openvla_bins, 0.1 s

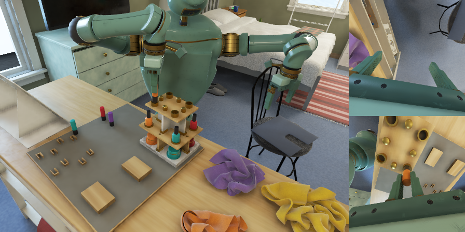R -65 -95 760, -5 81 58, -7 58 -81, 17. L 408 -53 898, -5 81 58, 88 -24 41, 110. Camera 634, 5 -81 -58

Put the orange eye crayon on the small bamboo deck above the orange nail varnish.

128 131 130 128 128 128 0 128 128 128 128 128 128 255
